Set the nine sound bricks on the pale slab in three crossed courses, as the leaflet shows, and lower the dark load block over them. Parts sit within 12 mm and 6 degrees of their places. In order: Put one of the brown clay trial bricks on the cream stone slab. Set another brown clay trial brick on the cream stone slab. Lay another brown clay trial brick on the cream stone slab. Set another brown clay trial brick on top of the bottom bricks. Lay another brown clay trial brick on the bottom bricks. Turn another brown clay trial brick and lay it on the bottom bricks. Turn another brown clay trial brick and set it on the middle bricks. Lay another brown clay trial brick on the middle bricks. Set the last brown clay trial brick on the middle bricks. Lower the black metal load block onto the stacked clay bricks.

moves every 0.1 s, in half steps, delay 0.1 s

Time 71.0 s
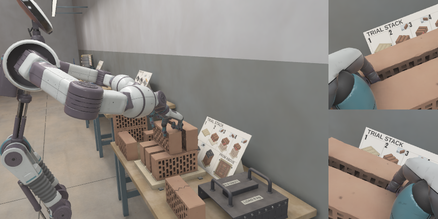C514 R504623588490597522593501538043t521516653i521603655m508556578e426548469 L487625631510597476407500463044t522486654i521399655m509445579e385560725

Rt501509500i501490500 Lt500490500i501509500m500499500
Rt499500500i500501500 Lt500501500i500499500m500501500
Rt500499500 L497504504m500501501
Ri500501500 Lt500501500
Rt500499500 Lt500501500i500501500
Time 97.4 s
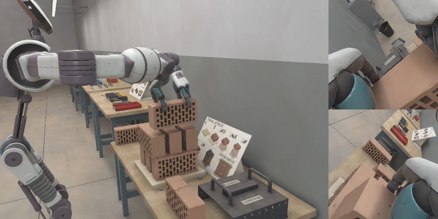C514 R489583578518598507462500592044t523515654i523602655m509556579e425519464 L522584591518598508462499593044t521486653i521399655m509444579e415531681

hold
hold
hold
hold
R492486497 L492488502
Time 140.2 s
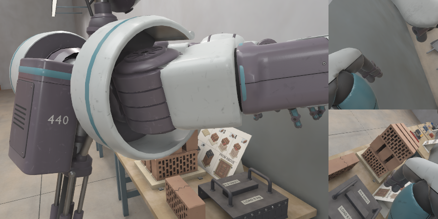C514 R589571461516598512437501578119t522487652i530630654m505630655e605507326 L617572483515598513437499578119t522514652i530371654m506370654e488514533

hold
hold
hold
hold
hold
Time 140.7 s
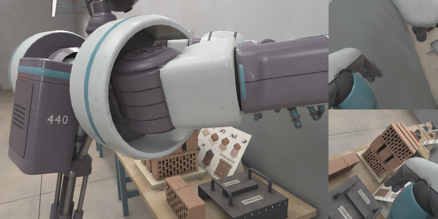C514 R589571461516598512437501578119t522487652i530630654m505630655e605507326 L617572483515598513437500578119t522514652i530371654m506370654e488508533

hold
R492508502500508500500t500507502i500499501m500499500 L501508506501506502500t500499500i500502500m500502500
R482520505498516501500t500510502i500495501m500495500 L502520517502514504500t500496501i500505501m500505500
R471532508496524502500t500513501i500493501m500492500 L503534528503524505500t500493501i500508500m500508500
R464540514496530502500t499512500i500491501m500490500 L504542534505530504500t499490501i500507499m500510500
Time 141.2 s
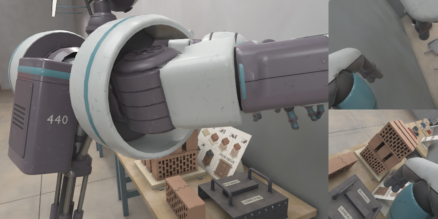C514 R587573462516598510442501581116t522492653i530627654m505629655e605506326 L617574484515598513441498581117t522512652i530376655m506372654e489511532

R459544517496534502500t499510500i500490500m500489500 L505544536505532504500t499489500m500511500e524538485
R458546515496536502500t500510500i500489500m500489500 L503546537505532506500t500489500i500506499m500511500
R458544515496536502500t500510500i500490500m500489500 L501544533507534505500t500489500i500508500m500511500
R458544515496536502500t500511500i500490500m500489500 L500546531506534504500t500489500i500510500m500511500
R459546517495536503500t500511500i500490500m500489500e510504551 L500546531507534501500t500489500i500511500m500511500
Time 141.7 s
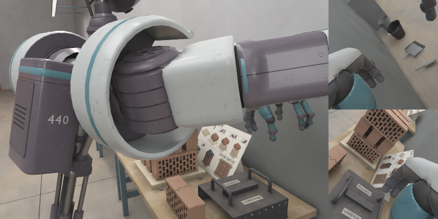C514 R577584465516599501469504595082t522509653i530611655m505612655e607505333 L618585493514598512467493594088t522496653i530387654m506388654e495522528

R461546520495536503500t500509500i500489500m500489500e511510557 L500546531507534501500t500489500i500511500m500511500
R464546523495536503500t500508500i500489500m500489500e510518560 L500544531507532501500t500490500i500511500m500511500
R464548523495536503500t500508500i500489500m500489500e511526564 L497546529507532501500t500490500i500511500m500511500
R466546522496536502500t500508500i500489500m500489500e508526568 L496546527509534500500t500491500i500511500m500512500
R466548522495536503500t500508500i500494500m500495500e505528572 L492550524508534498500t500491500i500510500m500505500
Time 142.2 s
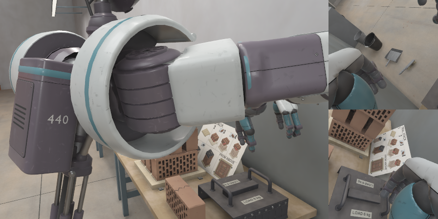C514 R568596470512599491502508600052t521523653i530595655m506595655e609509349 L617597502518598512498488599055t521480653i530404655m506405654e502529522

R470544524495536503500t500502500i500494500m500495500e502530573 L492544524507534496500t500492500i500505500m500505500
R472542528495536503500t500503500m500497500e499530577 L490542523509534495500t500498500i500503500
R472548528495536503500t500504499i500495499m500497499e497534578 L486550521509532495500t500497500
R474548529495536503500t500501500i500499500m500499500e495534577 L485546523506532495500t500497499i500504499
R477544530495536503500e491532574 L485540523505532493500t500499500i500501500
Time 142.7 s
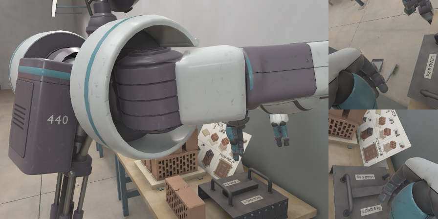C514 R559608476505599484535514593036t521530653i530585655m506586655e610517369 L615610508525596511528482594037t521471653i530414655m506414654e505536519

R479548529496536505500t500499500e489536571 L481550519505534493500t500498500i500502500m500501500
R480546531496536505500 L481548519506534490500t500501500i500499500
R482544531493534504500 L481542519506532490500i500499500
R485544532493534504500 L478544518506532490500
R485546532496536505500 L475548517503532489500m500499500e478516518
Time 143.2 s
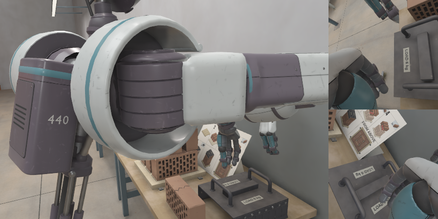C514 R554620484494598479562520575035t521530653i530586655m506586655e607526387 L611621513536593506554474580034t521470653i530415654m506415654e502541521

R487546531496536505500 L473546518503532487500
R488544533496536505500e476536555 L473542518503534487500
R490546532496536505500e476534553 L472546519503532487500
R491544531495534503500 L472546516502532486500
R491542527496530502500 L473542514500528487500
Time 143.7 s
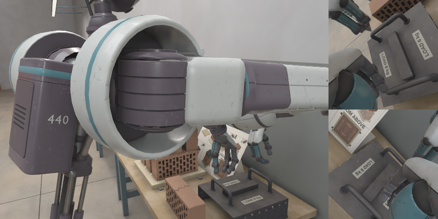C514 R550632493482596478583527550035t521530653i530586655m506586655e601537401 L604633517547588496572465560035t521470653i530414654m506414654e495546526

R494530523497526504500 L481530512499522489500
R497516513 L488518508500512496500
R499506503500504500500
L500498500502500499500
hold
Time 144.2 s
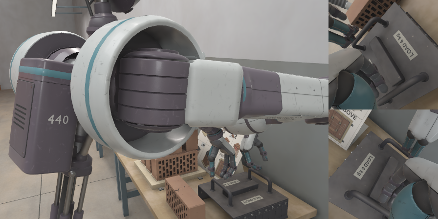C514 R548639497476595479589530533035t521530653i530586655m506586655e597543408 L600640519552585487578459548035t521470653i530414654m506414654e489550529

hold
hold
hold
R503502501 L501502502
hold
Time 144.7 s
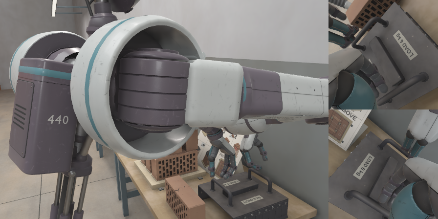C514 R548639497476595480590529534035t521530653i530586655m506586655e597543408 L600640519552584488578459548035t521470653i530414654m506414654e489550529

L501502502
hold
hold
hold
R509522500 L497524495
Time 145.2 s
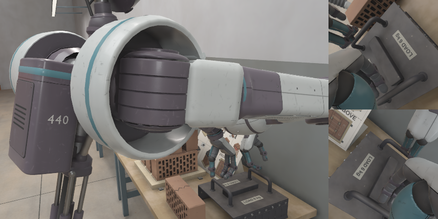C514 R549639497476595480590529534035t521530653i530586655m506586655e597544408 L600640520552585488578459548035t521470653i530414654m506414654e489550529

R513542500500502500500 L495544489e503518492
R510550497 L495554489498500501500e505522488
R504538500 L501538497e506518490
R499532498 L501532502
R494530496 L501532502
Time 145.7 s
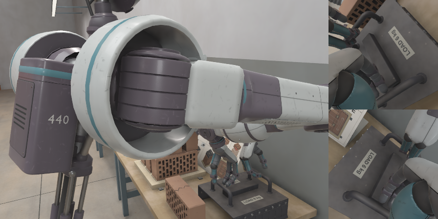C514 R551649497476595480590530533035t521530653i530586655m506586655e596548407 L600650518552585487578460548035t521470653i530414654m506414654e490554527

R495526498e496510505 L505528502
R496524497 L505526502
R497516499 L504518500
hold
hold
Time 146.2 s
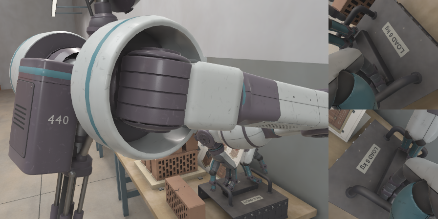C514 R550654497476595480590530533035t521530653i530586655m506586655e595552408 L601656519552585487578460548035t521470653i529416654m506414654e492559523

hold
R500502500t500501500i500497500m500498500 L498502501t500499501i501499501m500502500
Rt500505500i500494500m500495500 L498504501t500496500i500503500m500505500
R500504500i500494500m500495500
R501504502t500504500i500494500m500494500 L500504500t500495500i500504500m500505500
Rt500503500i500494500m500494500 L502504499t500496500m500505500
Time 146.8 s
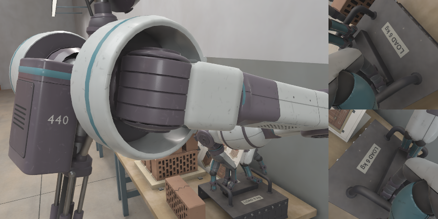C514 R550655497476595480590529533026t521534653i530580655m506582655e595552408 L600657519552585487578460548027t521467653i529419654m506418654e492559523

R500502500t500503500i500494500m500494500 L502504499t500496500i500503501m500505500
R499504498t500504500i500493500m500494500 L500504500t500496500i500503500m500505500
Rt500504500i500493500m500494500 Lt500496500i500504500m500505500
R500504500t500504500i500493499m500494499 L501504502t500496500i500505500m500505500
Rt500504500m500494499 Lt500496500m500505500
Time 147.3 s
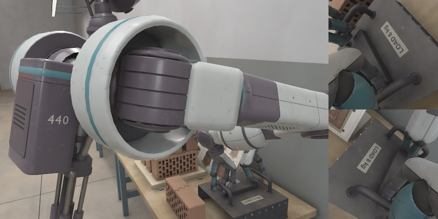C514 R550656497476595480590529533012t522539653i530571655m506572655e595553408 L600658519552585487578459548015t522461653i530425654m506426655e493560523

R500504500t500504500i500499499m500495500 L500504500t500496500i500505500m500505500
R498504501t500504500m500496500 Lt500496500i500505500m500505500
Rt500505500m500496500 Lt500496500i500505500m500505500
Rt499505500 L500500500t499496500i500505500m500505500
Rt499505500i500501500 Lt499496500i500505500m500503500
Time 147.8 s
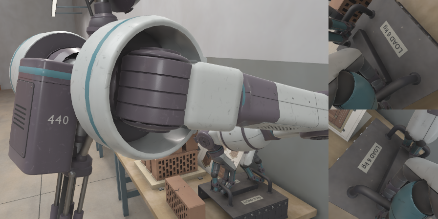C514 R550656497476595480590529533001t522545653i530569654m506565654e595553408 L600658519552585487578459548002t522455653i529432655m506433655e493560523

Rt500505500 Lt500495500
Rt500501500 Lt500495500
Rt501508497i500494498m500497499 Lt501497499i500503499m500502499
R499496498t502519492i500486495m501493497 L499496498t502485494i500510495m500506497
R500488500t504530486i499479491m501490495 L499490498t503473488i499518491m501509495
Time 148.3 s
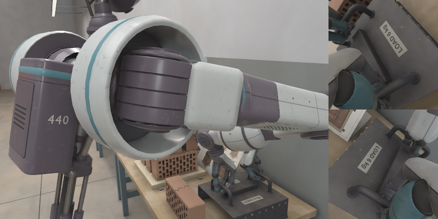C514 R550656497476595480590529533000t522552652i530568654m506563654e595553408 L601658519552585487578459548000t521452654i530436655m506436654e493560522

R500480500t504529486i499480491m501490495 L500480500t504467484i499521489m501510494
R500472500 L498472501t505470486i499521490
R502454499e507470496 L497454499m501511494e494472514
R501430502i501479491e510456497 L496432497e490460521
R499402503e513444495 L495402496e488448524
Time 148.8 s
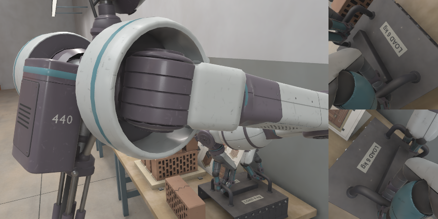C514 R550654496475595479589531533000t521555651i529568654m506563654e596552408 L601656519551585488578460548000t522447651i531435654m507435655e492559524

R496370502e515440494 L486372494e487444527
R496364500i492481491e512438494 L484372495e485446528
R497368504e512434496 L488376495e490446523
R498382501e511438499 L489392492e496450518
R500384500e510440497 L491394491e496450518
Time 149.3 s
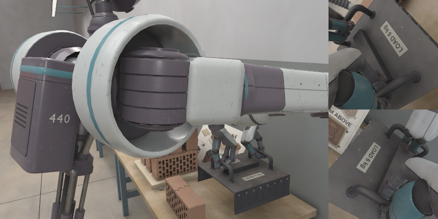C514 R550627497476595480590530532000t522555651i532567654m506563654e599539405 L601628520552584488577459548000t522447652i531435654m508435655e488545531

R502378504502498499500e508436498 L489384497e495446516
R496376505502496499500e504434500 L482382505498498501500e490444516
R490378507502494499500e500436504 L472388512498494501500e481448521
R484384513501490497500e498440510 L465394520498492501500e474452524
R482390518501488497500e495442516 L460398532500488500500e466454526
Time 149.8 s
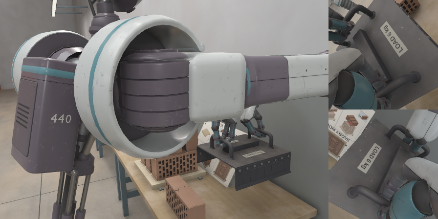C514 R549602498476595479589530535000t521555651i531567654m506562654e601525404 L600604522553584489576459550000t522447652i531435654m508435655e484532536

R481394523502486499500e491444518 L456404541501486502500e462456526
R479398524502484499500e489448519 L451408545498484501500e457458526
R477400525502482499500e488450520 L450408546498484501500e455458526
R477400525501482497500e486448521 L447408545498482501500e455458526
R477400525503482496500e484450522 L447408545500482500500e454460524
